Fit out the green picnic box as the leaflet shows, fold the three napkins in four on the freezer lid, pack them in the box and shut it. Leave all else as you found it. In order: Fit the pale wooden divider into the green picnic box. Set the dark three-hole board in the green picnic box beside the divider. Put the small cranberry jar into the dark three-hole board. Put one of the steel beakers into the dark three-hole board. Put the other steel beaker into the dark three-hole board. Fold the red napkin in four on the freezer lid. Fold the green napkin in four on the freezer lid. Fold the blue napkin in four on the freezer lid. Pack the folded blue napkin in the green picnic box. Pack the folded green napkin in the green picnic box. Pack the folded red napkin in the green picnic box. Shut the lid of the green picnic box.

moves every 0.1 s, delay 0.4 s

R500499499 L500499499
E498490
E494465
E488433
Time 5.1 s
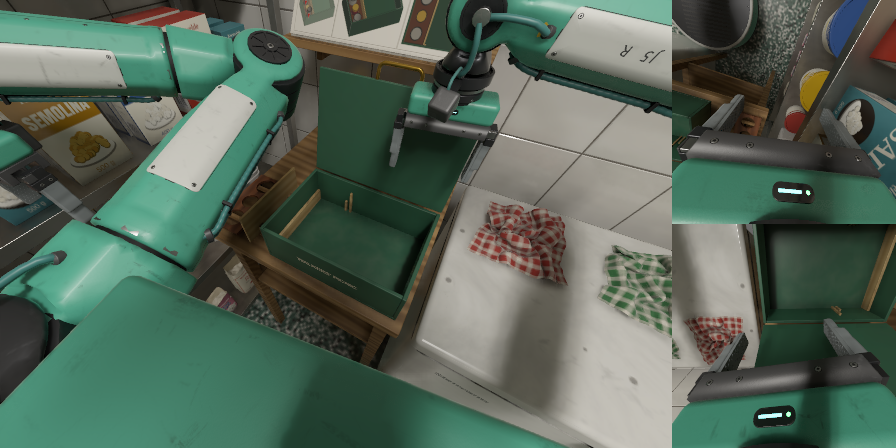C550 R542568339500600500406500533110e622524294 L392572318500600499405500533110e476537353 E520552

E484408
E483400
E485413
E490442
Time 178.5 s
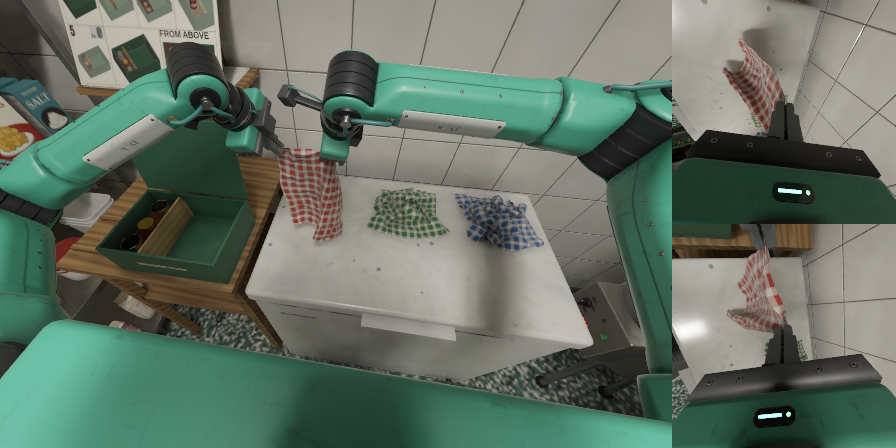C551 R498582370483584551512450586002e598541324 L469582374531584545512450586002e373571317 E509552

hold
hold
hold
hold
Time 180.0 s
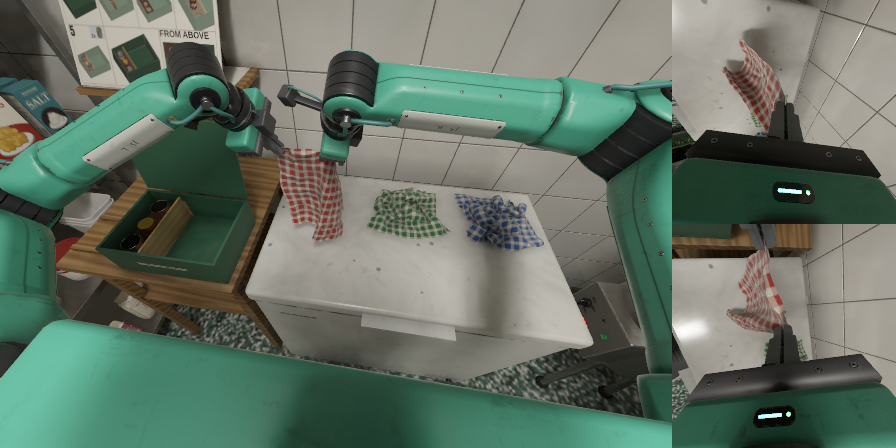C551 R498582370483584552512450586002e598541324 L469582374531584545512450586002e373571317 E509552

R521507509 L521506510499500500500
R522507510499500500500 L521506510
R520506510 L520506509499500500500
R506506504499500500500 L506506504
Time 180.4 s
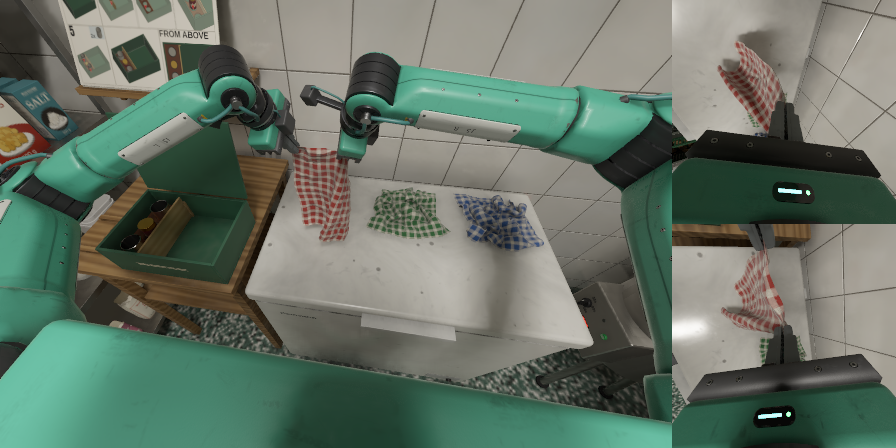C551 R507585375482585550512451587002e605544321 L477585379530585543512452587002e381573324 E509552

R490506497499499500500 L490506498499500500500
R481506494499500500500 L481506494499500500500e484500490
R480505494499500500500 L480506494
R482506494499500500500 L482506494499500500500
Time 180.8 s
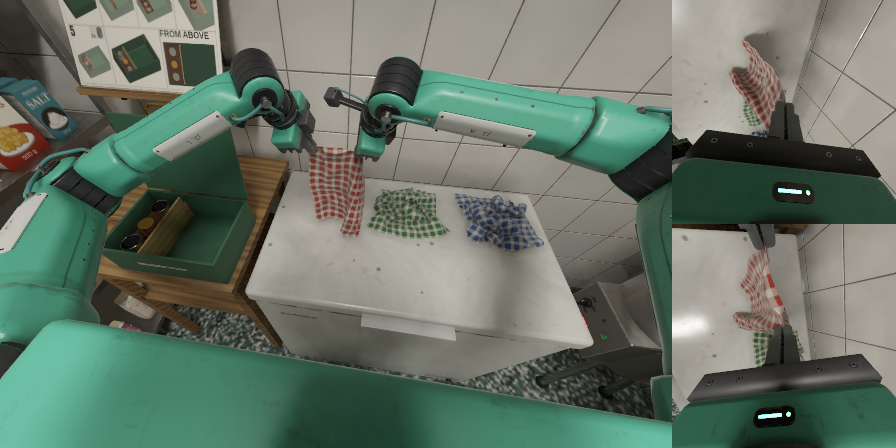C551 R516589381482585549512453587002e611547318 L486589385530586542512453588002e390575329 E509552

R484506494499500500500 L484506494498500500500
R484506494 L484506495
R484506494499500501500 L484506494499500501500
R485508490498500501500 L485508491498500501500
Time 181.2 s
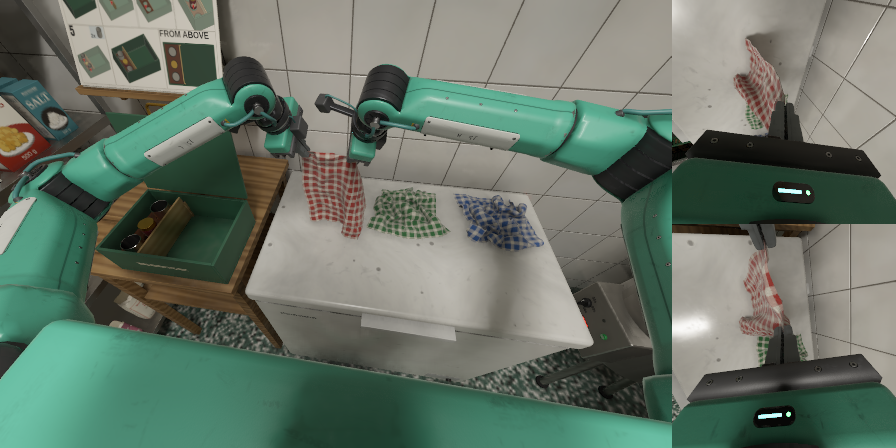C551 R510592379482586547512455588002e607548321 L480592383530586541512454588002e385575326 E509552

R488509487498500500500e489502504 L488510488
R489510486498500500500 L489510486498500500500
R490509487498500501500 L490508487497500500500
R494506492 L495505492
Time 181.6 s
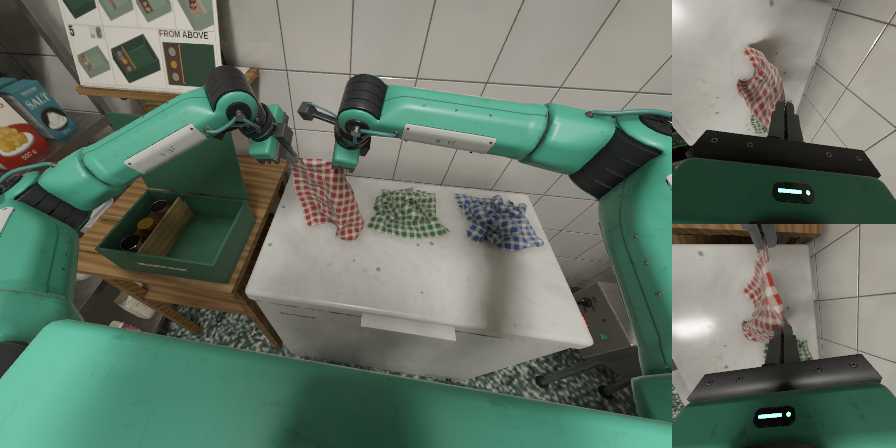C551 R502595377482587546512456589002e600550323 L473595381530587539512456589002e378576320 E509552

R499501497
hold
hold
hold
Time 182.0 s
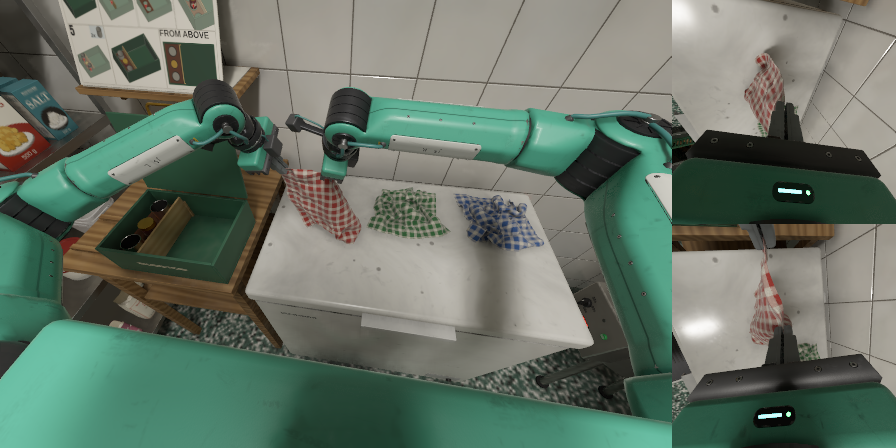C551 R497599373482588543513459590002e597551325 L468599377530588537512459590002e373577315 E509552

hold
hold
hold
hold
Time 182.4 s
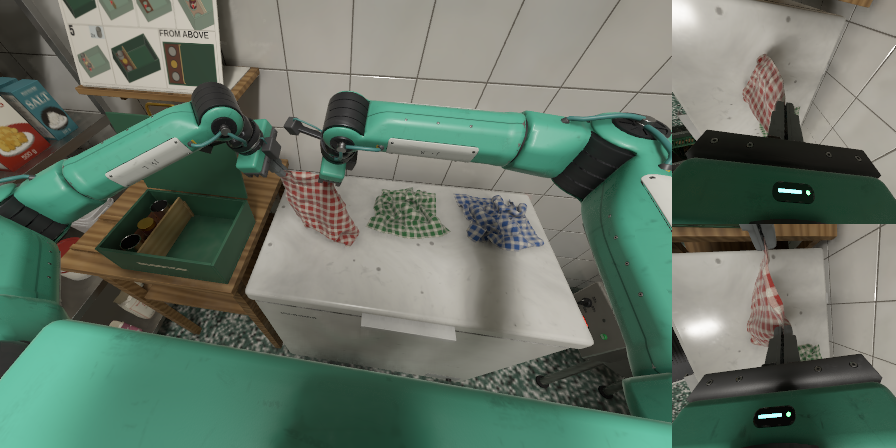C551 R496600372481589542513459590002e596551325 L467600376530589535512460591002e372577314 E509552

hold
hold
hold
hold
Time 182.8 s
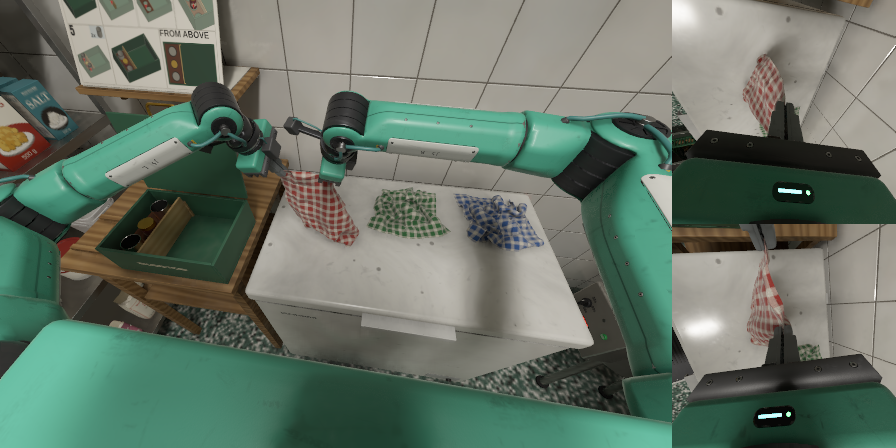C551 R496600372481589543513459590002e596551325 L467600376530589536512460591002e373577314 E509552

hold
hold
hold
R502496492 L501495492
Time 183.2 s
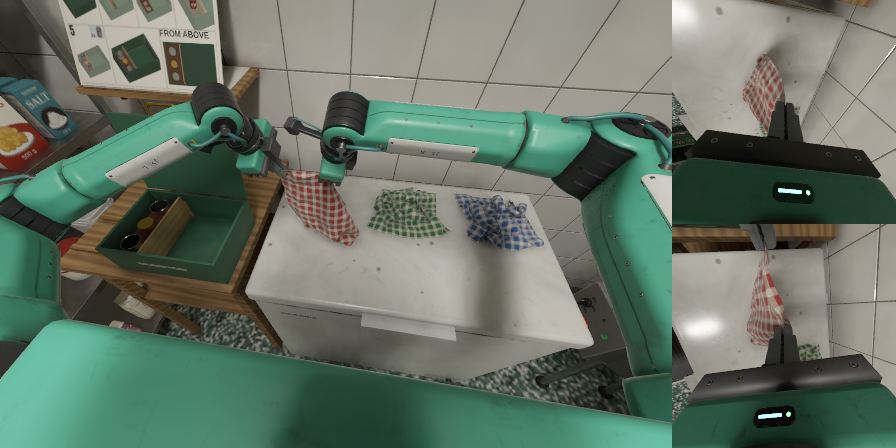C551 R496600372481589543513459590002e596551325 L467600376530589535512460591002e373577314 E509552

R503493487499499500500 L503492487
R504491485 L504491485500500501500
R505491484499500500500 L504492484499500501500
R504492485 L503492485
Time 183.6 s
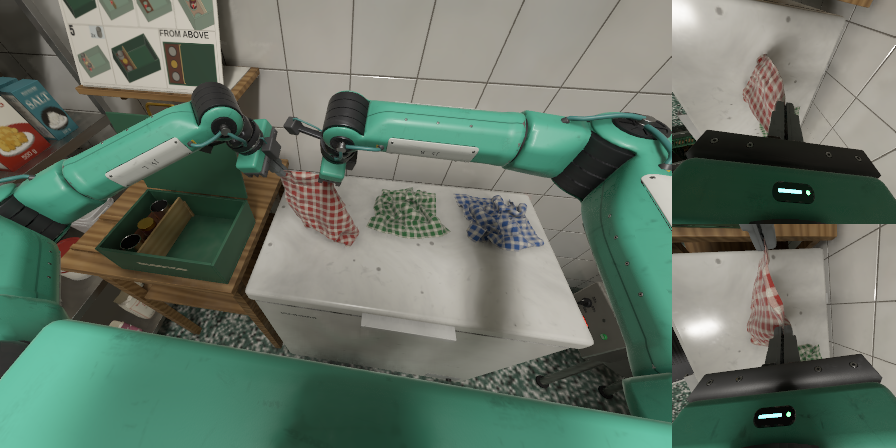C551 R496600372481589543513459590002e596551325 L467600376530589535512460591002e373577314 E509552

R503493485499500500500 L503492485499500500500
R502496483 L501496483
R501499481499500500500 L500500481499500500500
R500501480 L500502480e495497495
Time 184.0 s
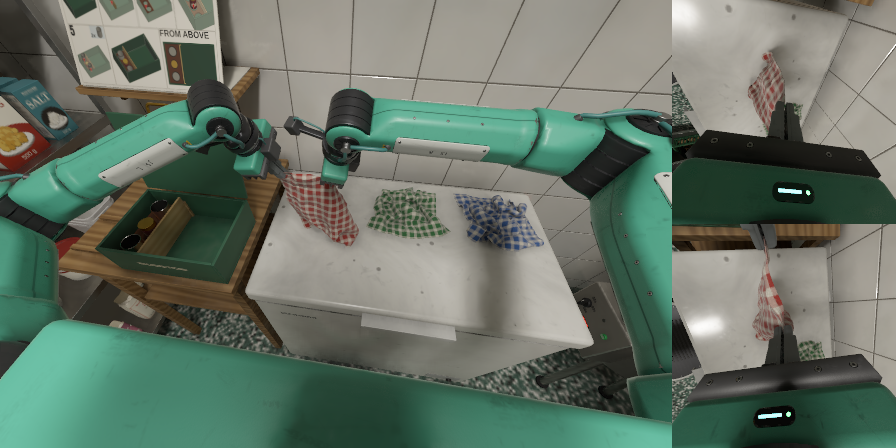C551 R497597366481589541512460591002e599549324 L468597370529589535513460591002e372576315 E509552

R500502480499500500500 L500501480499500500500
R500502480 L500501480
R500503481499500500500 L500503481499500501500
R501507483 L500506483499500501500
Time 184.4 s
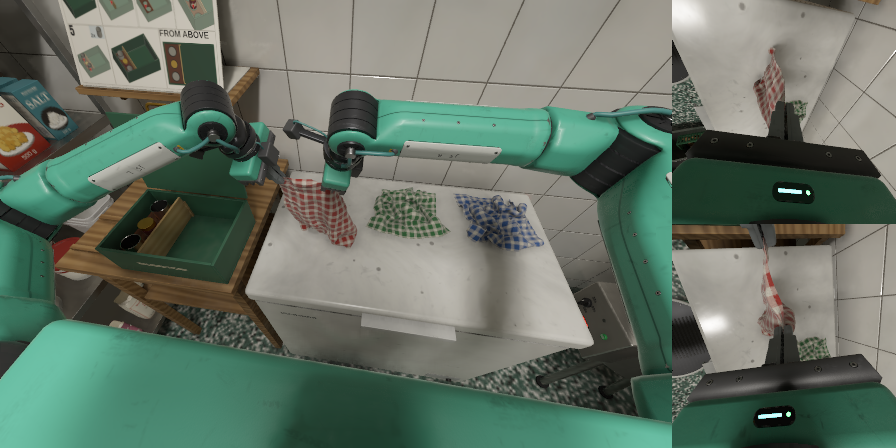C551 R498595359481589540512461591002e600548323 L469596363529589534513461591002e371575313 E509552

R501510485498500500500 L500510485498500500500
R501512485 L501512485498500500500
R500512485498500501500 L501513486498500500500
R501512485 L501512486
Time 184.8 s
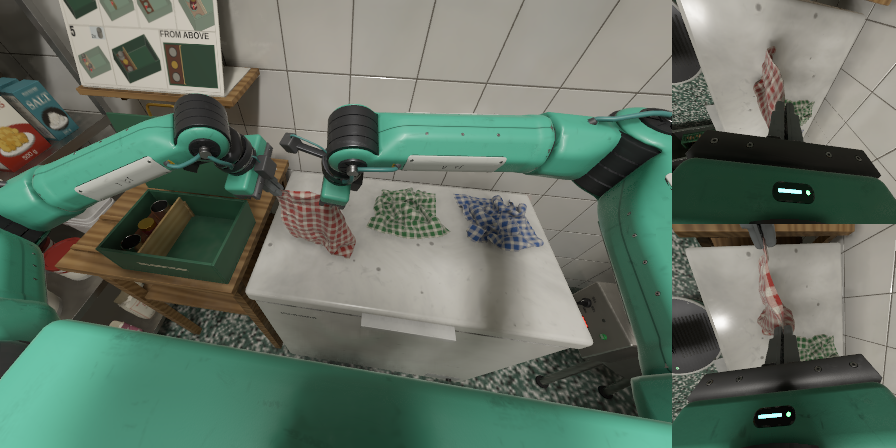C551 R498597351481590539512462592002e601549324 L468597355529590533513462592002e368574311 E509552

R501511487499500500500 L500511486499500500500
R501507491 L500506491
L501501496
hold
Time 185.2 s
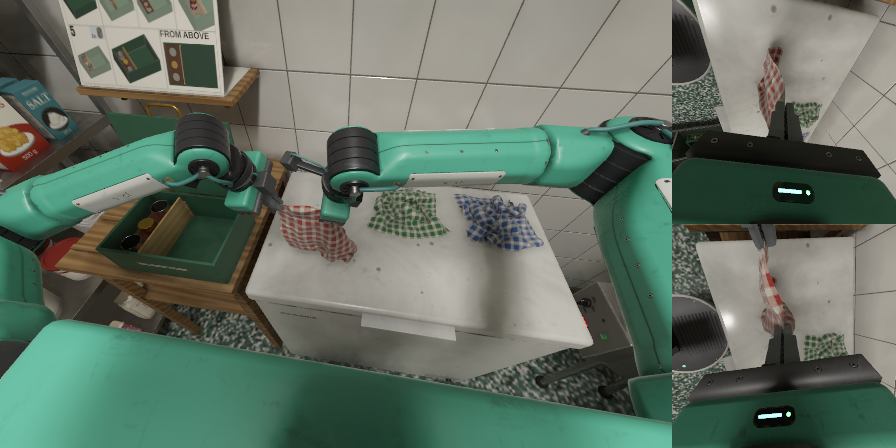C551 R498602344480591537513465593002e601552323 L469603349529591531513465593002e367576308 E509552

hold
L501499499
hold
hold
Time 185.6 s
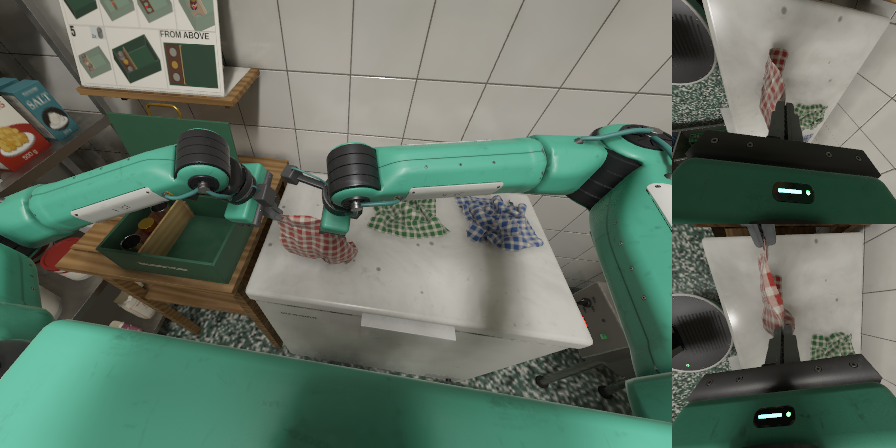C550 R498606341481591536513466593002e601554324 L468606345529591530513465593002e366577307 E509552

hold
hold
hold
hold
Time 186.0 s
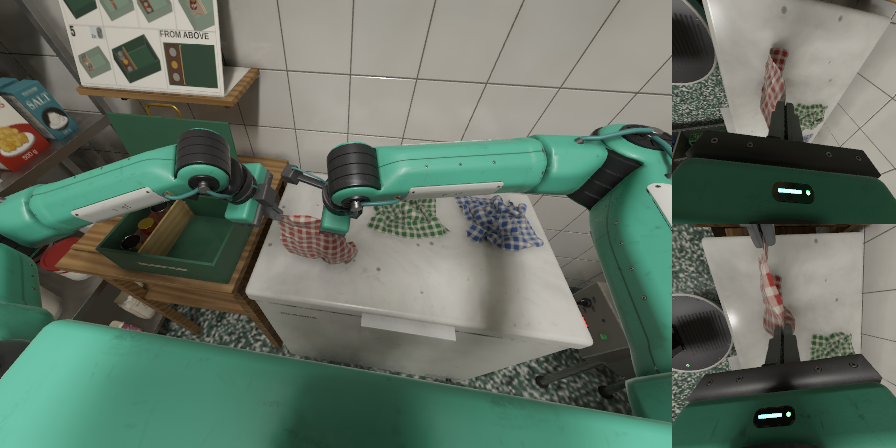C551 R498606341481591536513466593002e601554323 L468606345529591530513466593002e366577307 E509552

hold
hold
R502490504 L502490504
R502481510502500500500 L503481510502499500500
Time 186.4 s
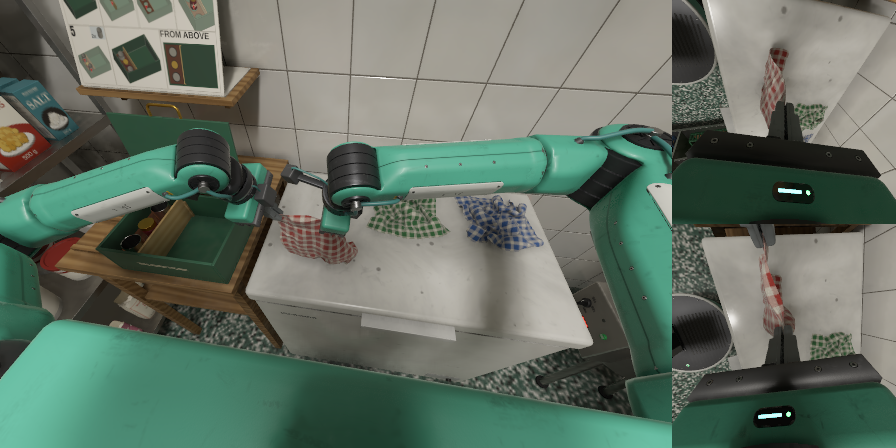C551 R498606341481591536513466593002e601554323 L468606345529591530513466593002e366577307 E509552

R503479512 L503479512
R503479512502500500500 L503479512503500500500
R503478512503500500500 L503479512
R503480513503500499500 L503479513503500500500
R504484519503500499500 L504483520503500500500
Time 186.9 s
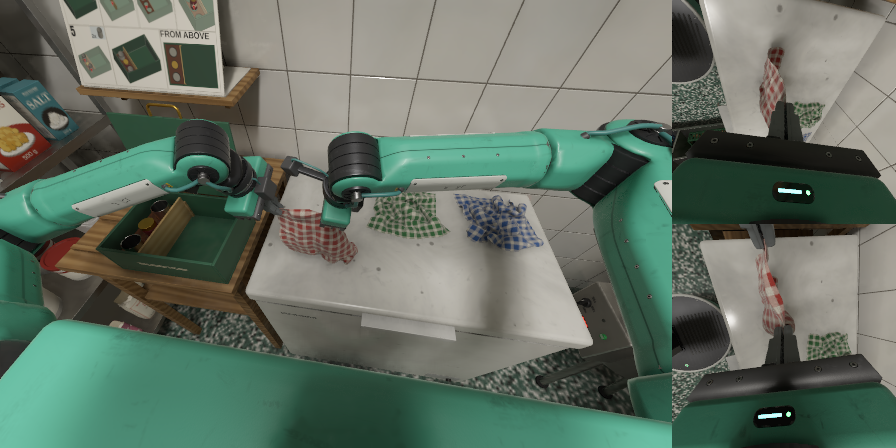C551 R498602344481591537513465593002e601552323 L469602348529591531512465593002e367576309 E509552

R505488526503500500500 L505488526503500500500e509495511
R506490530503500500500e501495499 L506490530503500499500
R506490531503500500500e501493499 L506490531503500499500
R505489530503500500500e499496500 L506489530504500500500
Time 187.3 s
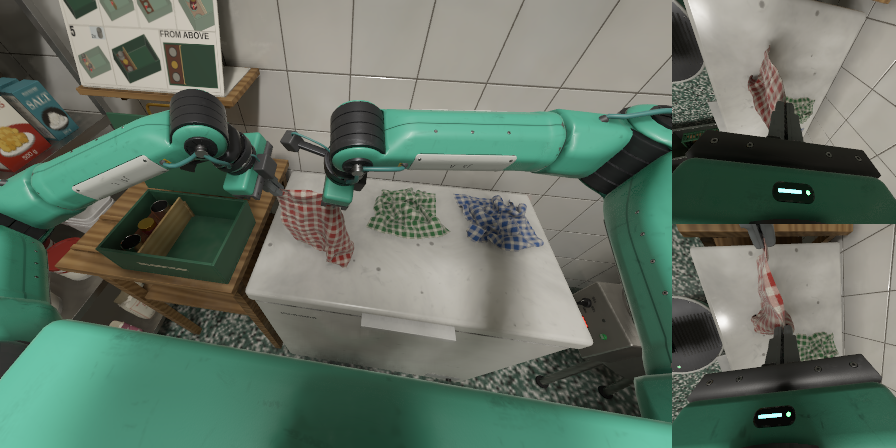C551 R499593350481589541513461591002e602547323 L470593354529589534512461591002e370574313 E509552

R505490527503500499500 L505490527504499500500
R503494516 L504493516
hold
hold
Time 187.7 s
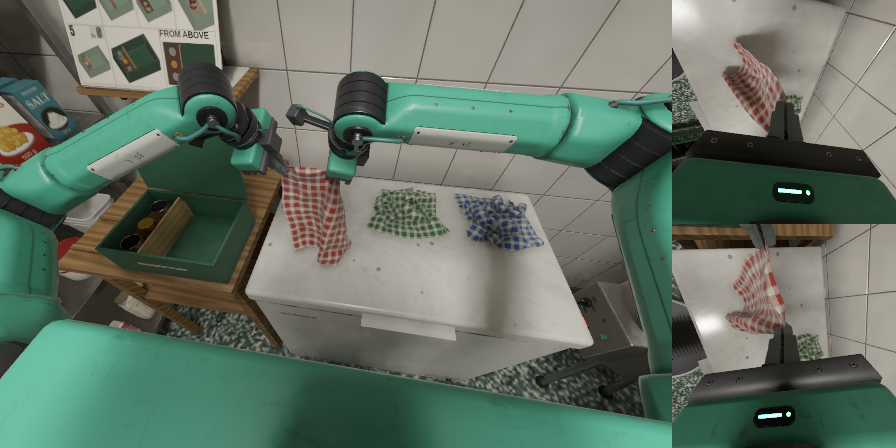C551 R501588363481588544512458590002e602544322 L471588367530588537512458590002e374572317 E509552

hold
hold
hold
R501499499
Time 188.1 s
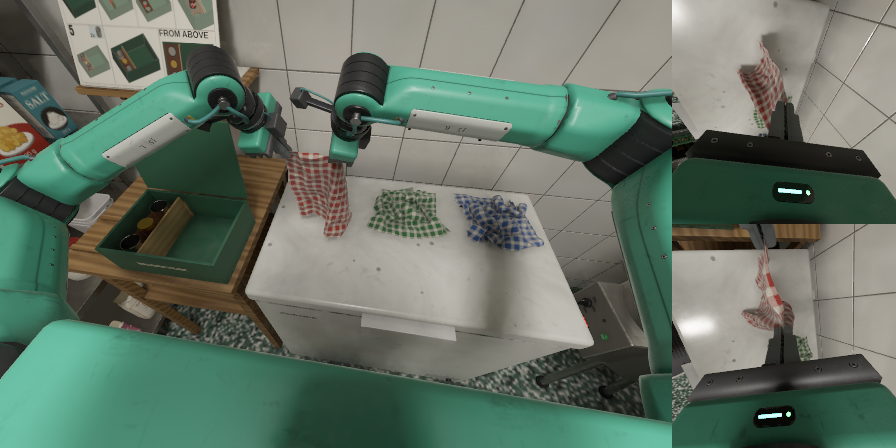C551 R502586371482587546512455589002e601543322 L472586375530587540512455588002e377571320 E509552

hold
hold
hold
hold
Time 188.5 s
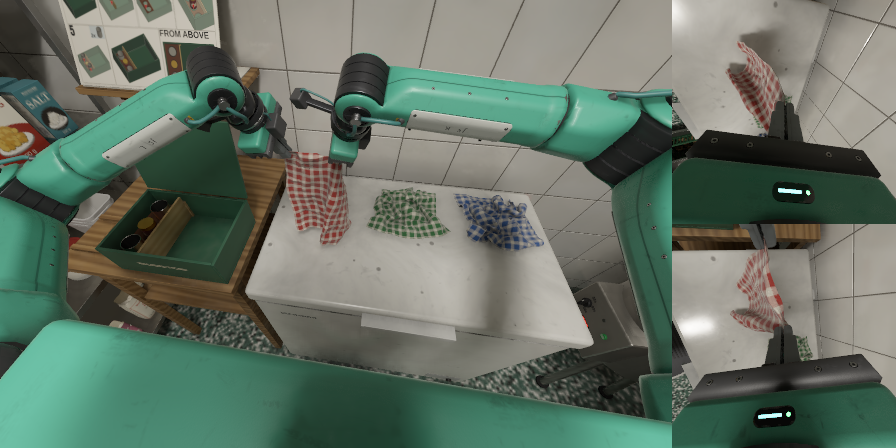C551 R502586371482587546512455589002e601543323 L472586375530586541512455588002e377571320 E509552

hold
hold
hold
hold
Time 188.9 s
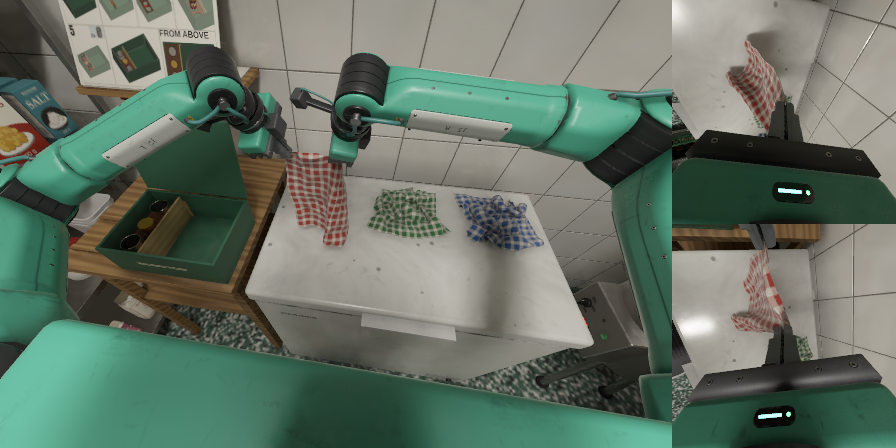C551 R502585371482587546512455589002e601543323 L472586375530586540512455588002e377572320 E509552

hold
hold
hold
hold
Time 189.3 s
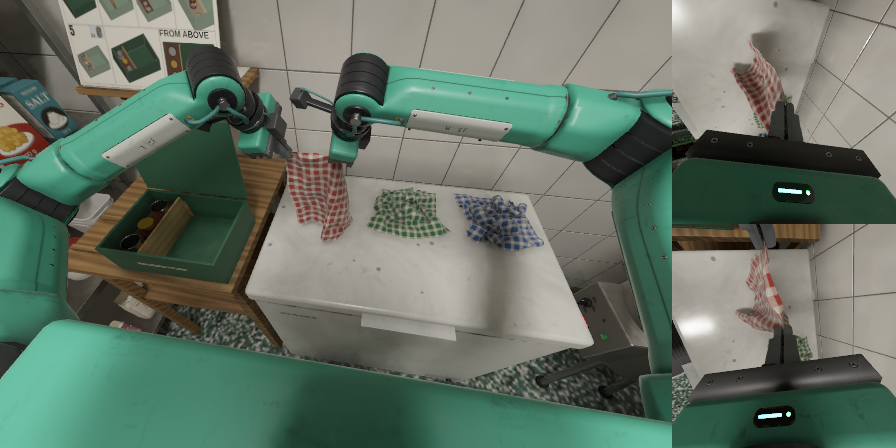C551 R502586371482587546512455589002e601543323 L472586375530586540512455588002e377572320 E509552

hold
hold
hold
hold
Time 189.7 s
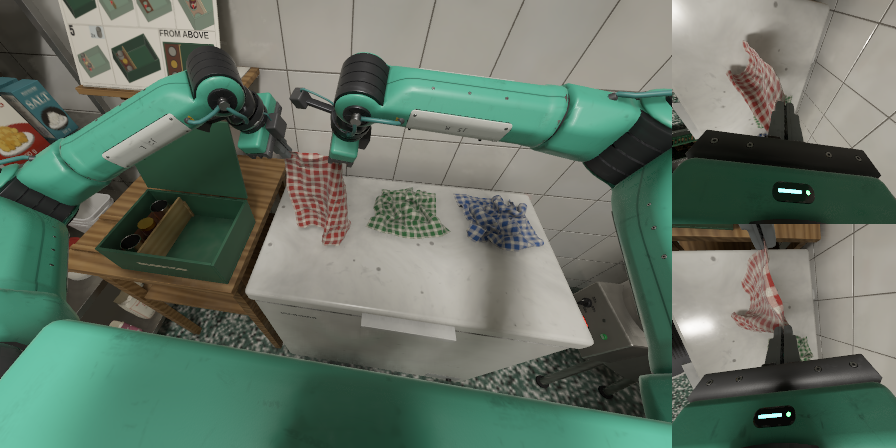C551 R502586371482587546512455589002e601543323 L472586375530586540512455588002e377572320 E509552

hold
hold
hold
R503499498 L499499499
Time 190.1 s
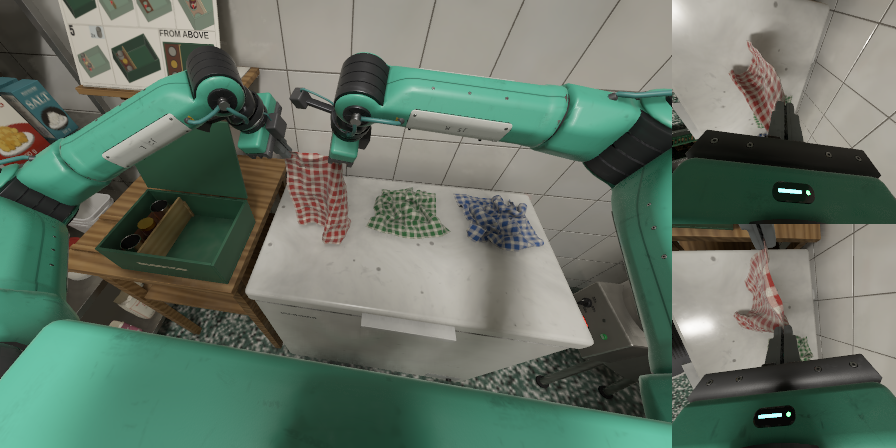C551 R502586371482587546512455589002e601543323 L472586375530586540512455588002e377572320 E509552

R505499498 L497499499
hold
hold
R501499499501500500500 L500499499500500500500
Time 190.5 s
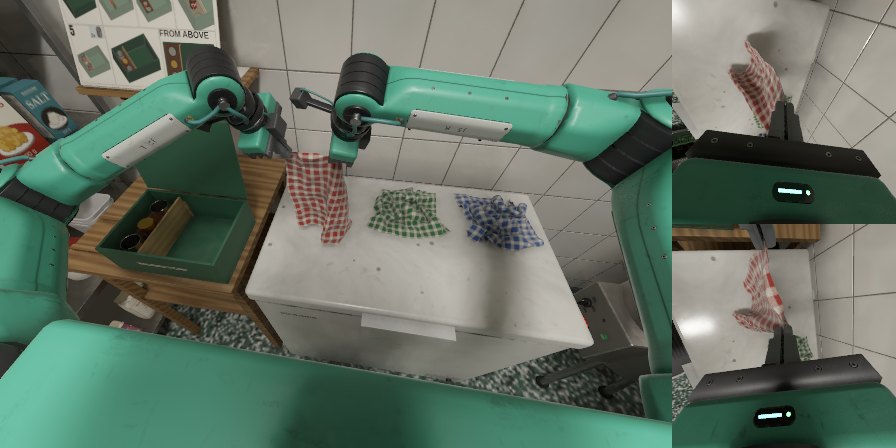C551 R502586371482587546512455589002e601543323 L472586375530586540512455588002e377572320 E509552

hold
hold
hold
hold
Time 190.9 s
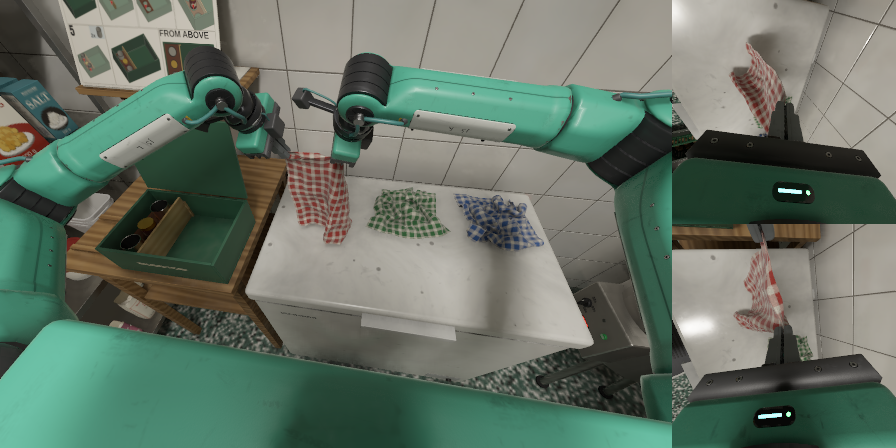C551 R503585371482587546512455589002e602543322 L472586375530586540512455588002e376572320 E509552

hold
hold
hold
hold
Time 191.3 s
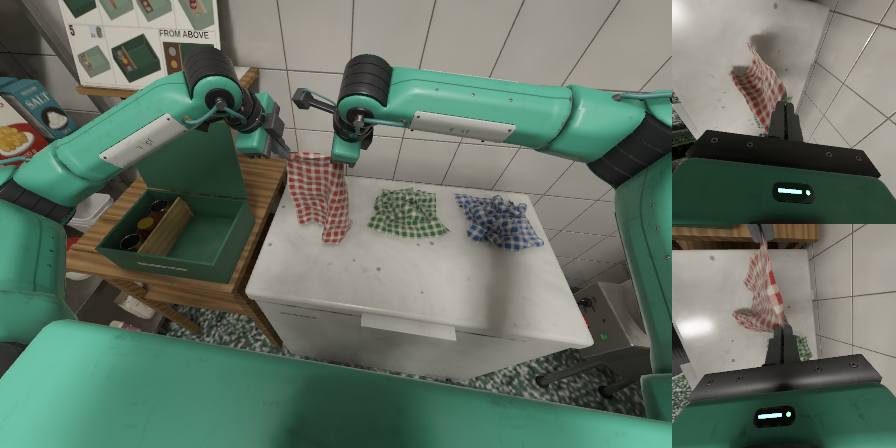C551 R502585371482586547512454588002e602543322 L471586375530586540512455588002e376572319 E509552

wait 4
R509501489 L509500489
R516503480499500500500 L516502480
R520504476 L519503476
R520504476499500500500 L519504476499500500500
R518504477 L518504477
R515504480499500500500 L515504480499500500500
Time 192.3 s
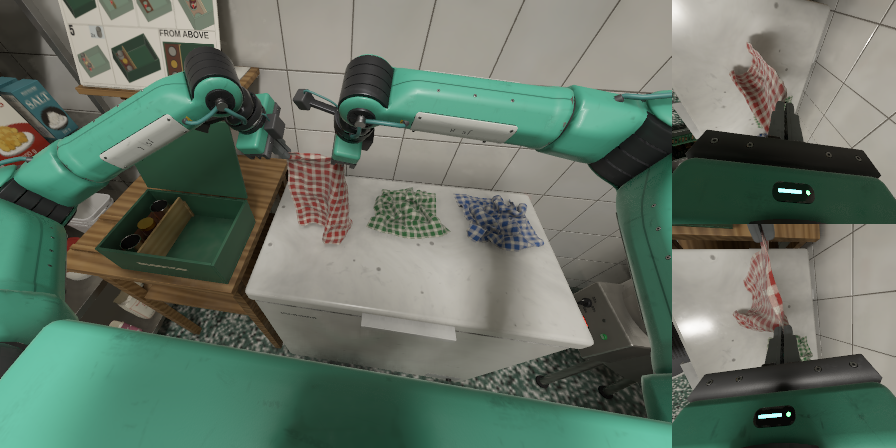C551 R503586370482586547512454588002e604543322 L472586374530586540511455588002e377572320 E509552

R504505491 L504505491
R492506503499500500500 L492506502499500500500
R486506508 L485506508
R484506508 L485506509499500500500
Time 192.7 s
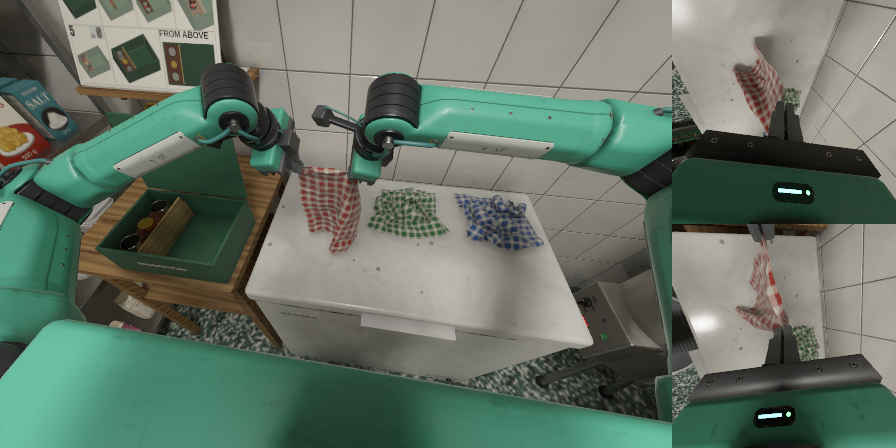C551 R512588360481587546512455589002e613545318 L481588364530587540512455589002e381574323 E509552

R486506508500500500500 L486505508
R487505508499500500500 L487505508
R487505507 L487506508
R488506508 L488506509499500501500
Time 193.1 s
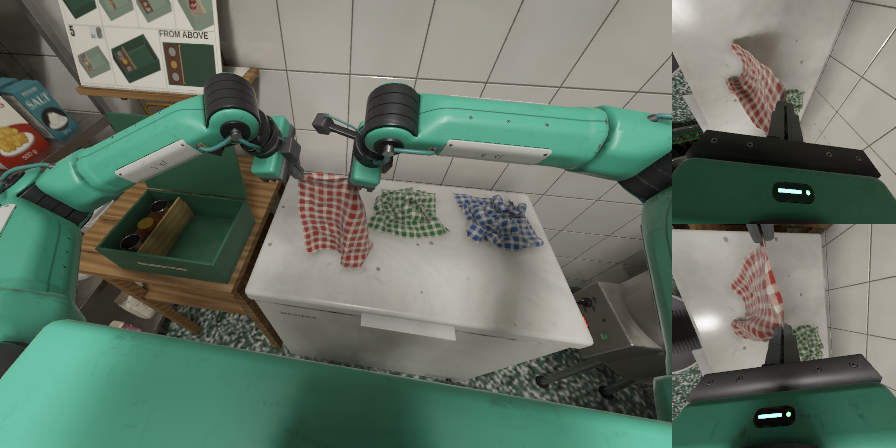C551 R510591359481587545512457589002e611546318 L479591363530587539512457589002e379575322 E509552

R495507513 L495506512e500499500
R503508517499500500500 L503508516499500500500
R507509518498500501500 L507508519499500500500
R507509519 L507508519499500500500
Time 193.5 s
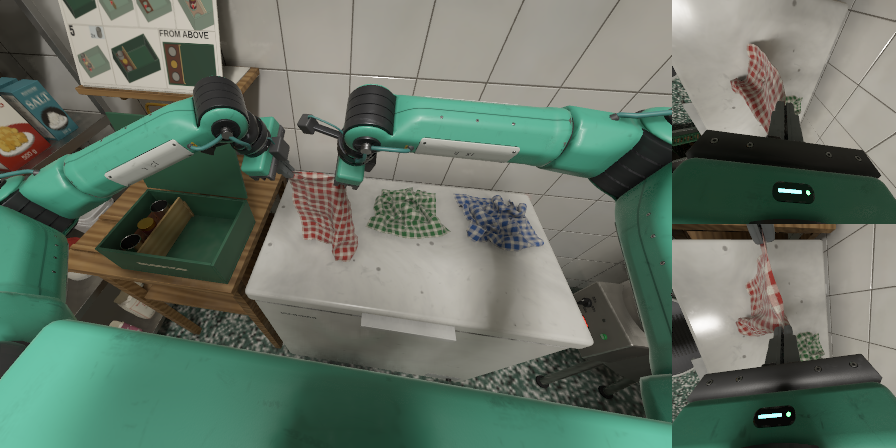C551 R504594363482588544512458590002e605548322 L473594367530588538512457590002e375575317 E509552

R506508519499500500500 L506508519499500500500
R504507516499500500500 L505507517499500501500
R503504509 L503504509
hold
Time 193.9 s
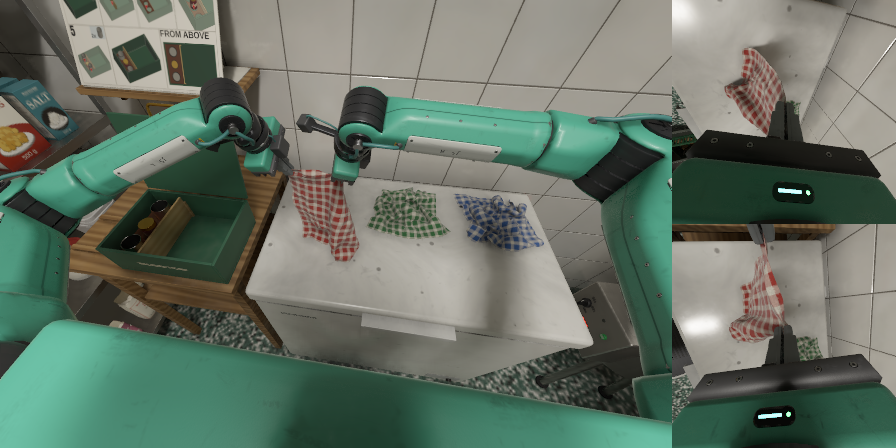C551 R503598371481589542513459591002e603551323 L472598375530589536512459590002e376576318 E509552

L501498498
hold
hold
hold
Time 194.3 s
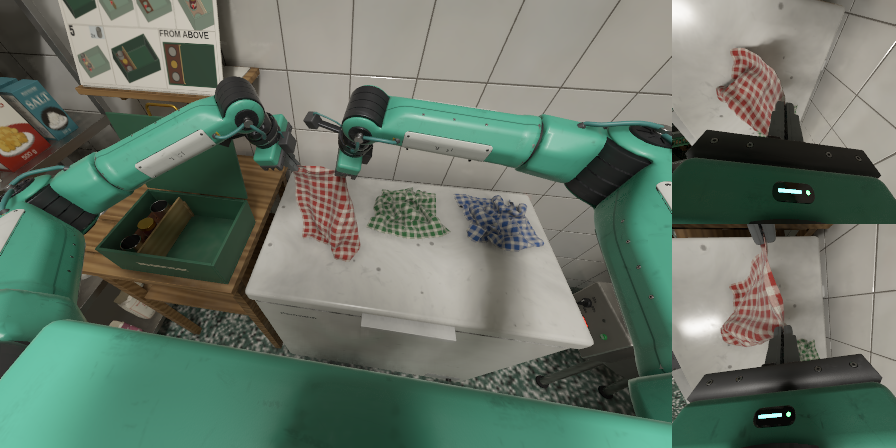C551 R505601378481589541513461591002e602553323 L474601382529589534513461591002e380578321 E509552

hold
L500499499
hold
hold
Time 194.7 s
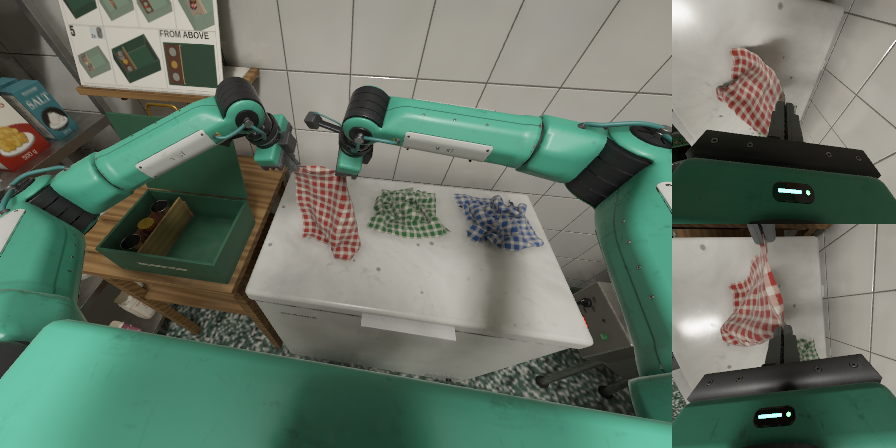C551 R505601378481589541513461591002e602553323 L474601382529589535512461591002e380578321 E509552

hold
R501499499
hold
hold
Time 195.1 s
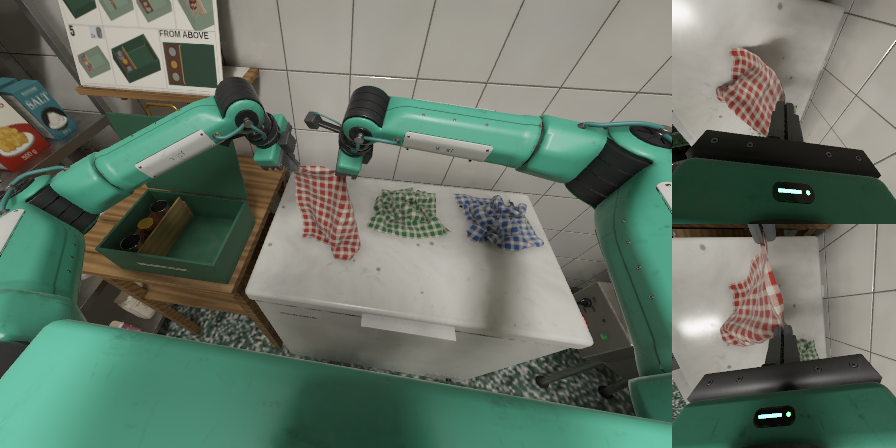C551 R505601378481589541513461591002e602553323 L474601382529589535513461591002e380578321 E509552

hold
hold
hold
R503504506499499500500 L503504506499500500500
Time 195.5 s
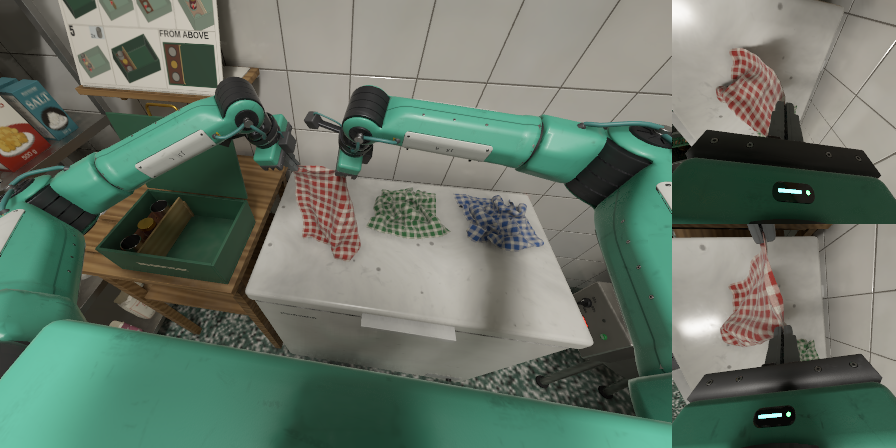C551 R505601378481589541513461591002e602553323 L474601382529589535512461591002e380578321 E509552

R505509513 L506509513
R507512516499500500500 L507511516499500500500
R507511515 L507511515499500500500
R506510514499500501500 L506510514
R506511514 L506510514499500500500
R506511514499500500500 L506511514
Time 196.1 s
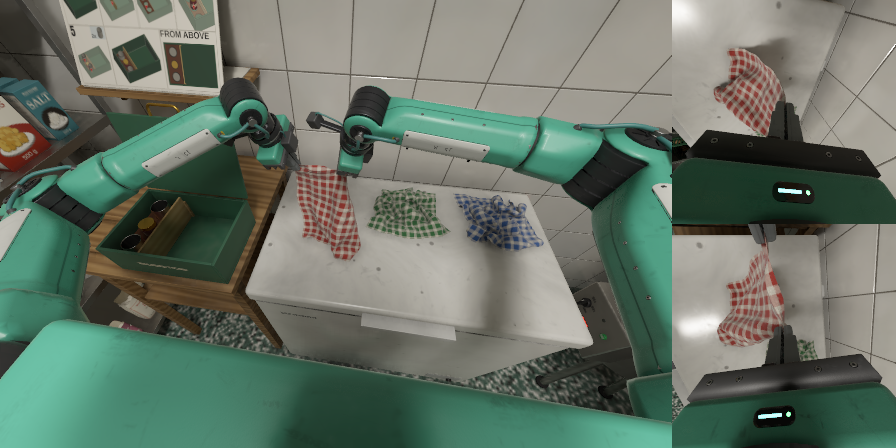C550 R505603380481590540512462592002e602555323 L474603385529590534512462591002e382579323 E509552

R506511515 L507511515
R506513515 L507512515
R507515515 L506514515
R507515514 L507515514
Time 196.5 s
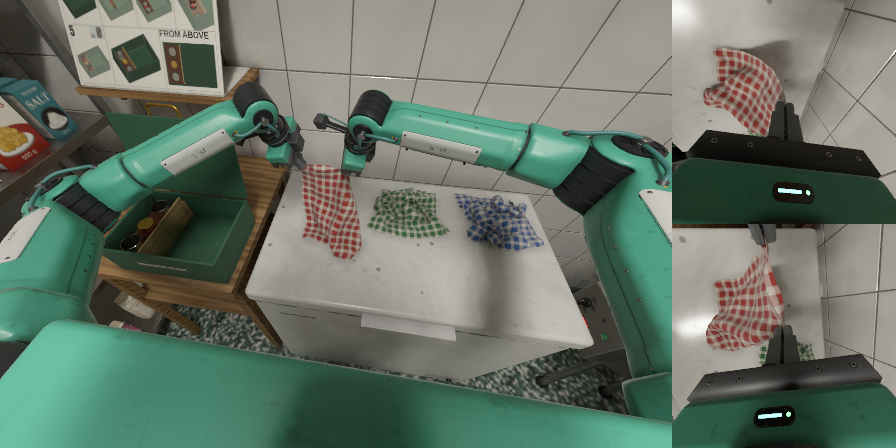C551 R508609388480590538512463592002e601558323 L477609393529590532513464592002e387581325 E509552

R506515514501500500500 L507515514
R506516514 L507515515
R507516515 L506515515501500500500
R507515515501500500500 L507516514
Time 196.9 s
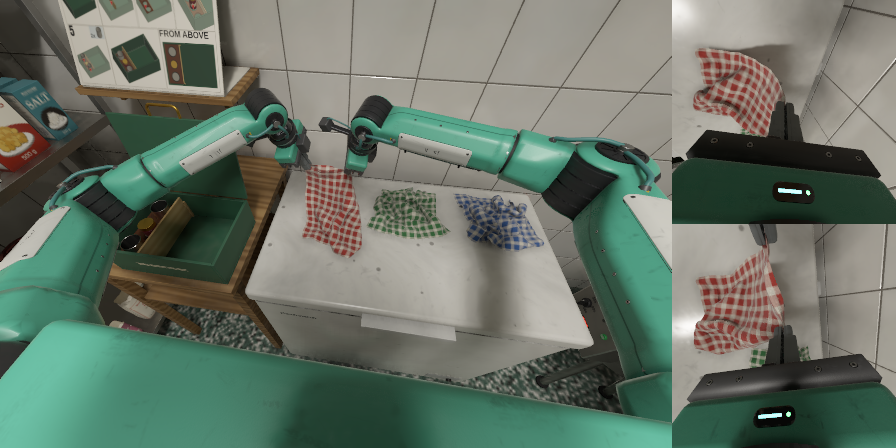C551 R510615395481591538512464593002e599561324 L479615400529590531513464592002e392584327 E509552

R506514513 L506515513501499500500e513504505
R504508507 L504508508e508500504
L501500502501500500500
R500498498
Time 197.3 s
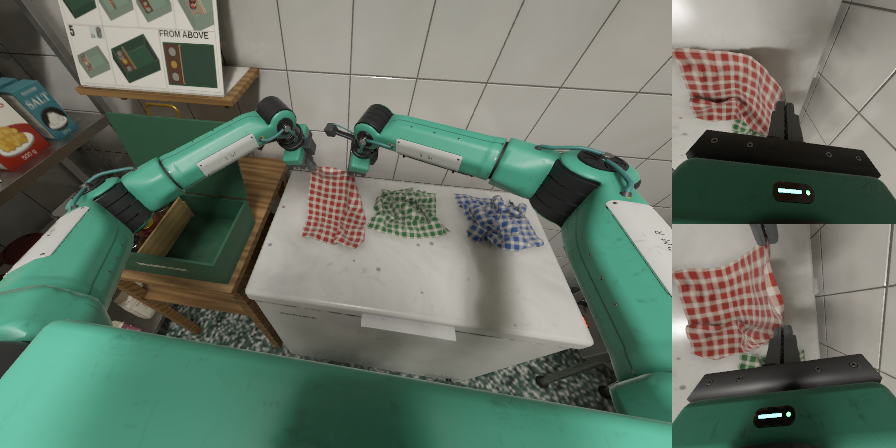C551 R512622402481590538512464592002e596565324 L482622406529590532513464592002e397586329 E509552

hold
hold
hold
hold
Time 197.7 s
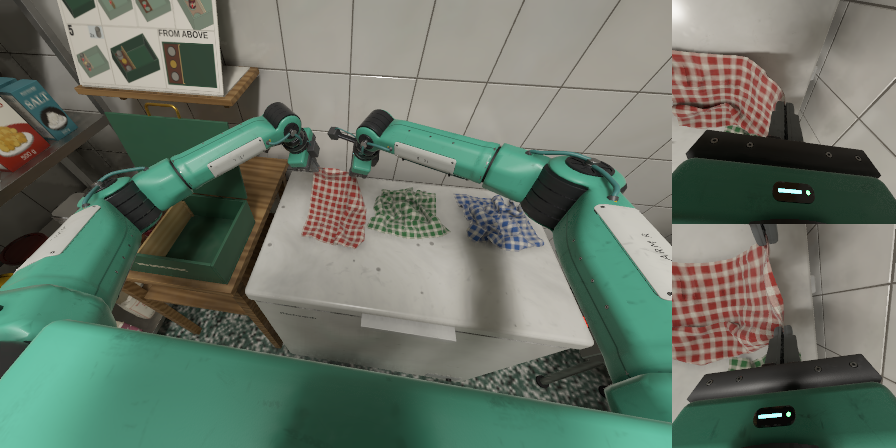C551 R514627407481590539512463592002e595568324 L483627411529590533512463592002e400587330 E509552

hold
hold
L501499498500500500536
R501499499
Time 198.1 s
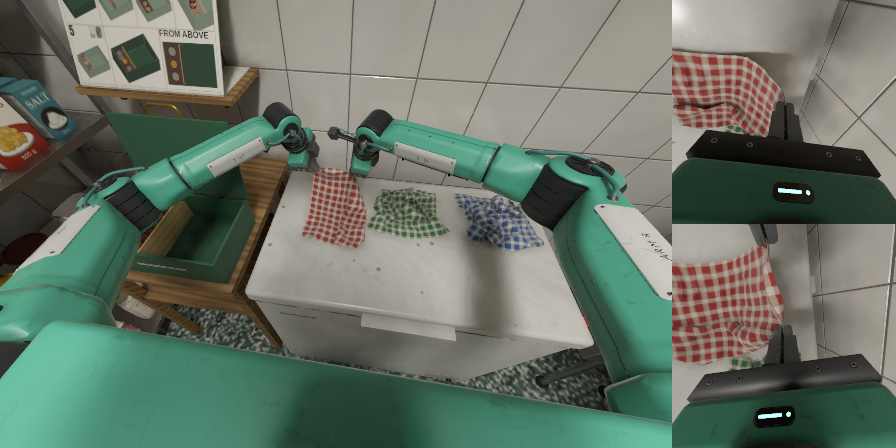C551 R514627407481590539512463592002e594568324 L483627411529590533512462592002e400587331 E509552

hold
hold
hold
hold
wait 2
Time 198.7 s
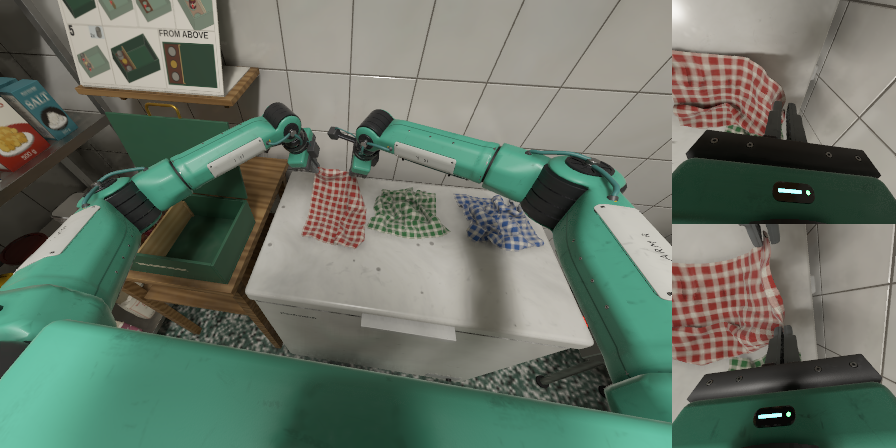C551 R514627407481590539512463592002e594568324 L483627411529590533513463592019e400587331 E509552

L499493494
L497484485
L496484480501503502500
R501498497498500501500 L499494479501508505500
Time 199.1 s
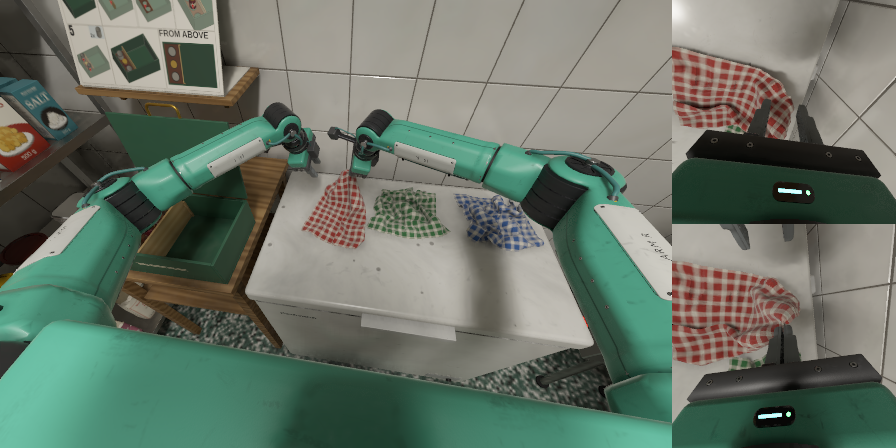C551 R514627407481590539512463592002e594568324 L483627411529590533512463592038e400587331 E509552

R501498498496500501500 L501502481502511507500
R502499499495500500500 L502503482502513507500
R501499498495500500500 L502503482502513507500
R500498497496500501500 L502503482502513507500
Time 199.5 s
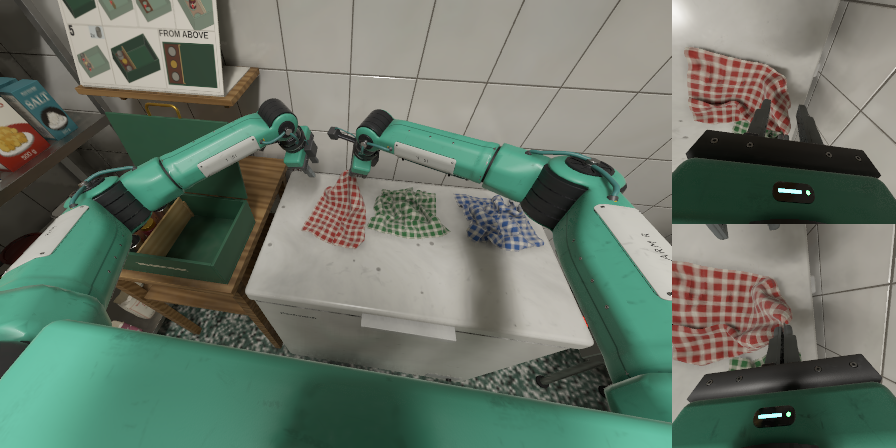C551 R514627407481590538512463592002e595568324 L482622405528590533517462591038e396585329 E509552

R501497497496500501500 L501502482502512507500
R501498498495500501500 L501502481502512507500
R501498498495500501500 L501503481502513507500
R501498497496500500500 L501503482502513507500
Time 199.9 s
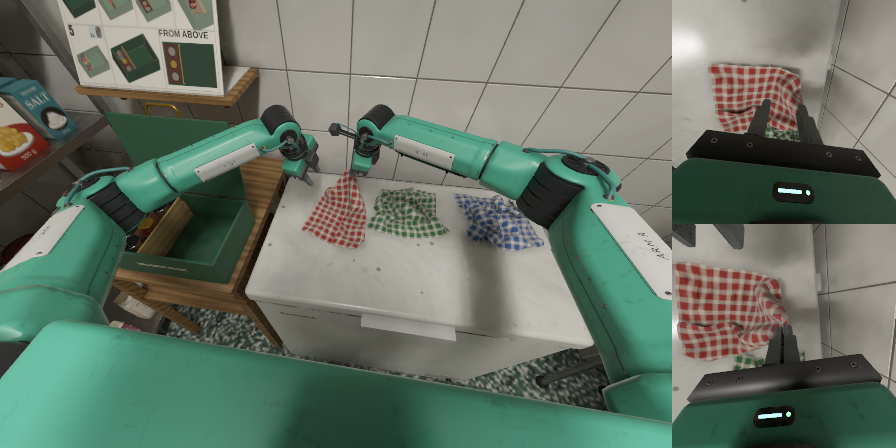C551 R514627406480593532513470595002e593568324 L483624397524592530538463585038e394584329 E509552

R502498498496500500500 L502504482502512508500
R502498498496500501500 L502503482502512508500
R501498498496500501500 L502503482502512507500
R501498498495500501500 L501503482502513507500
